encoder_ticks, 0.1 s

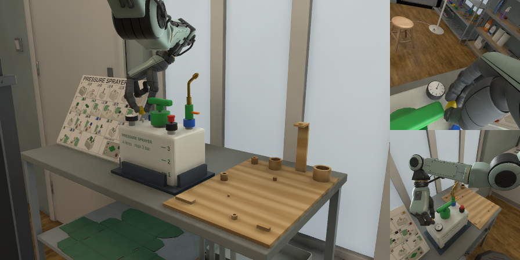R joints -81 41 51 36 -107 -92, 58 565 199, 1 -18 -98, -100 -5 0, 9, tips 20 42 149, 31 71 150, 8 70 150, -13 52 67. Torso joints 813. Base. Camera 301 -458 385, -7 97 -24, 100 7 -1
1125,2516,2628,2457,834,1000,9,20,42,149,31,71,150,8,70,150,-13,52,67,813,0,0,2048

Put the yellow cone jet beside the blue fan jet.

1131,2522,2600,2464,846,983,0,21,50,147,30,66,149,8,67,148,-13,52,67,813,0,0,2048
